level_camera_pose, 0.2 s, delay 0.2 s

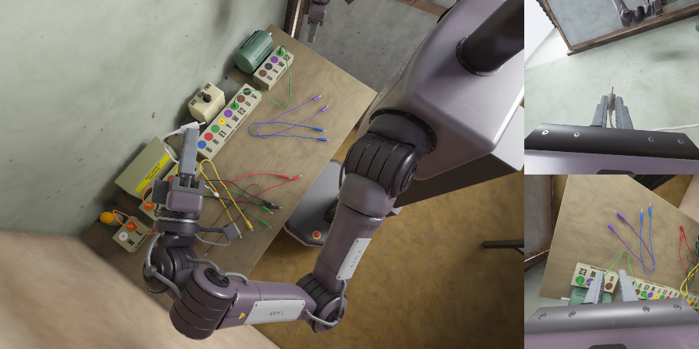R 205 848 706, -1 97 -25, -17 -25 -95, 24. L -95 466 182, 11 -10 99, -34 93 13, 12. Base. Camera 1939, 4 97 25, 100 -5 0
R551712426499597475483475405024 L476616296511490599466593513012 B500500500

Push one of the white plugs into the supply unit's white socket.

L462616277486482597475596514000
